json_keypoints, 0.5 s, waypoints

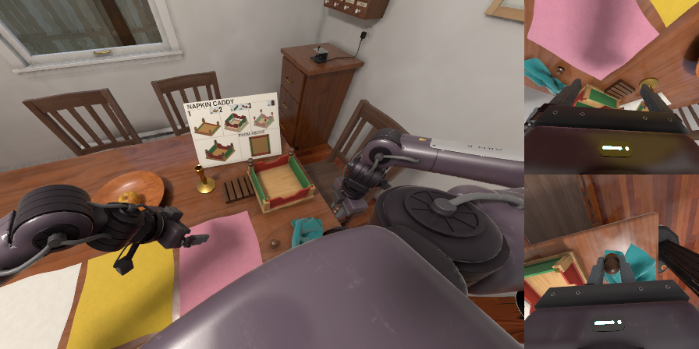R 203 -409 121, 0 0 -100, -92 38 0, 26. L 388 30 184, 17 -39 -91, 92 39 0, 110. Base. Head -33 52. Camera 115 -42 671, 51 -33 -79, -54 -84 0
{"right": {"points": [203.1, -409.4, 241.0, 224.7, -417.9, 121.0, 182.1, -400.3, 121.0]}, "left": {"points": [368.1, 76.1, 293.1, 447.8, 55.0, 184.4, 328.1, 4.2, 184.2]}, "base": [0.0, 0.0, 0.000], "head": [-0.576, 0.908]}

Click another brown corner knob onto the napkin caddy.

{"right": {"points": [292.9, -423.0, 242.1, 300.4, -430.2, 122.1, 285.2, -417.2, 122.1]}, "left": {"points": [368.6, 75.8, 292.9, 448.2, 54.6, 184.1, 328.6, 3.9, 184.1]}, "base": [0.1, 0.0, 0.000]}
